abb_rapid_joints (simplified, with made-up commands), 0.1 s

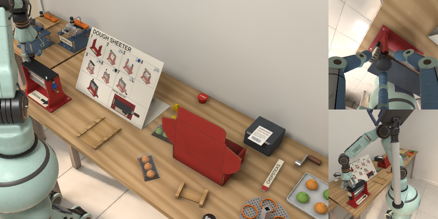R joints -42 12 111 -6 51 137, 315 286 1032, -1 1 -100, -4 -100 -1, 46, tips 0 -31 147, 27 15 146, -27 16 147. Torso joints 282. Base. Camera -561 -1027 2076, 60 41 -69, 56 -83 0
MoveAbsJ [-41.8,12.4,111.2,-5.6,51.1,137.5], v10, fine, tool0;
g_MoveTo 46.3;
Set_thumb [0.0,-31.3,146.9];
Set_index [27.1,15.2,146.4];
Set_middle [-26.9,15.7,146.6];
Set_torso [281.8];
Set_base [0.0,0.0,0.0];

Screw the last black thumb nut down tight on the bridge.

MoveAbsJ [-41.9,11.5,110.5,-5.5,52.6,137.4], v40, fine, tool0;
g_MoveTo 45.8;
Set_index [26.6,15.2,146.4];
Set_middle [-27.0,16.1,146.5];
Set_base [0.0,-0.1,0.0];
